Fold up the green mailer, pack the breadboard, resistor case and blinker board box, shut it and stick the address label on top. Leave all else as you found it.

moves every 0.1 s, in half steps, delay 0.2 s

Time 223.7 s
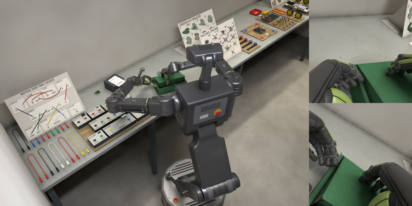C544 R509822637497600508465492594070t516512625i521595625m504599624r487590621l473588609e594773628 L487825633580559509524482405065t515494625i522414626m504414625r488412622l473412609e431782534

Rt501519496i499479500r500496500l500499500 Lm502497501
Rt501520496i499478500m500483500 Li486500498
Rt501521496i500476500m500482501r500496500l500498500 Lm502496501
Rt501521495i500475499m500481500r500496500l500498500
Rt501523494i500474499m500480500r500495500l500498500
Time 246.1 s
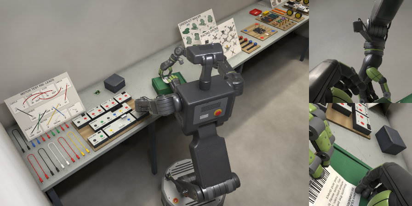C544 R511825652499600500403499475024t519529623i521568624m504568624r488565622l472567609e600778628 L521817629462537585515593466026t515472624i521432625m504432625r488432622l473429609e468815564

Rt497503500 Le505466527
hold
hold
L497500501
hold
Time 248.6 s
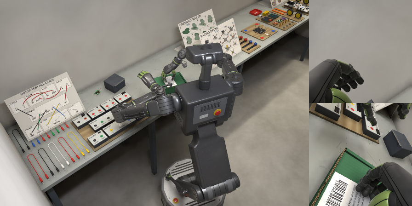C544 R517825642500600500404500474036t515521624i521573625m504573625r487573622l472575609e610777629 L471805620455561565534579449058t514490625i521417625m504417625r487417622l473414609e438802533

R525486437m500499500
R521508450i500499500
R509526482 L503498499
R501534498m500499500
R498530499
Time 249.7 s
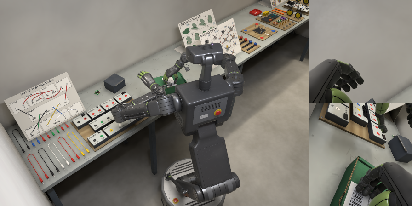C544 R520825633499600500404499474038t515519624i521573625m504572625r487574622l472576609e616778628 L471805620455562565535579449058t514490625i521417625m504417625r487416622l473414609e438802533

Rm500499500
Rt500508499i500498500
Rt500503500i500501501m500500501 L502498501
Rt500501501i500502501
Rt500500501i500503501 L502500501
Rm500501501
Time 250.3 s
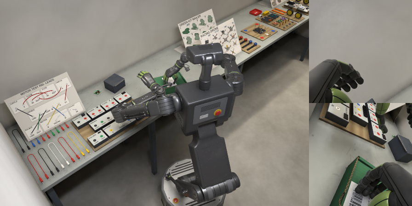C544 R520825633499600500404499473031t516524623i521568625m504572624r487574622l472576609e616778628 L471805620455562565535579449058t514490625i521417625m504417625r487416622l473414609e438802533

Rt500499501
Rt500498500i500504500
R504514500e497498501
R504500500
R504486500t499498501
R503470499t499497501i500502501m500502501r500501500l500501500 L503496499
R513456500t500494500i500505500m500505500r500504500l500504500
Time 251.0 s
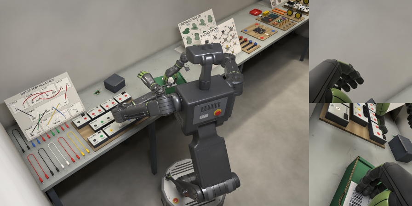C544 R520825633500600500404500473034t516523624i521572625m504572624r487574622l472576609e616777629 L471805620455562565535579449058t514490625i521417625m504417625r487416622l473414609e438802533

R535448506t500494500i500506500m500505500r500505500l500505500
R553446510t500492500i500507500m500507500r500507500l500506500
R563450512
R567458512t500494500i500505500m500505500r500505500l500504500
R572466512l500503500e555484486
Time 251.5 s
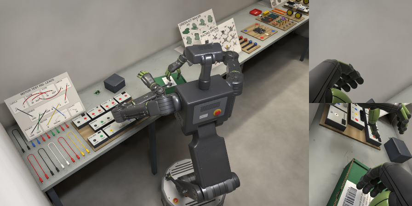C544 R526815634500600500404500474047t515516624i521578625m504578625r487579622l473581609e622772628 L471805620455562565535579449058t514490625i521417625m504417625r487416622l473414609e438802533

R573472510t500496500i500504500m500504500r500504500l500504500e559482484
R574474511l500503500
R575476509t500496500i500504500m500504500r500504500l500504500
R574472511
R562482509
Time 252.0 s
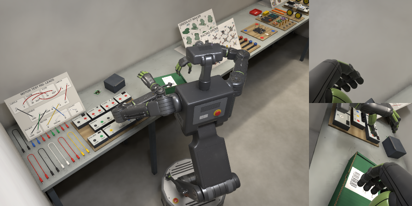C544 R546806638500600500404500474060t515509624i521584625m504584625r487585622l472587609e638769624 L471805620455562565535579449058t514490625i521417625m504417625r487416622l473414609e438803534

R531490504
hold
hold
hold
hold
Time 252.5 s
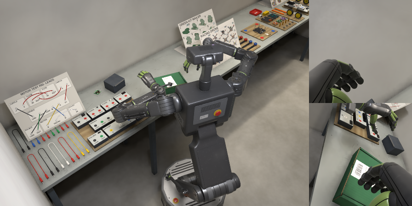C544 R558802640500600500404500474065t515507624i521587625m504587625r487588622l472590609e647768620 L471805620455562565535579449058t514490625i521417625m504417625r487416622l473414609e438803534

hold
hold
hold
hold
hold
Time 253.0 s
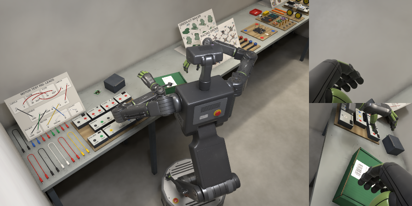C544 R558802640500600500404500474065t515507624i521587625m504587625r487588622l472590609e647768620 L471805620455562565535579449058t514490625i521417625m504417625r487416622l473414609e438803534

hold
hold
hold
hold
hold
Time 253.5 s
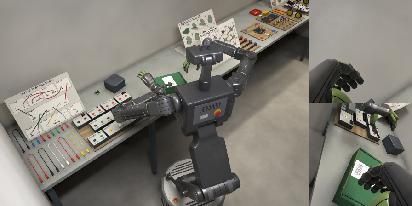C544 R558802640500600500404500474065t515507624i521587625m504587625r487588622l472590609e647768620 L471805620455562565535579449058t514490625i521417625m504417625r487416622l473414609e438803534

done
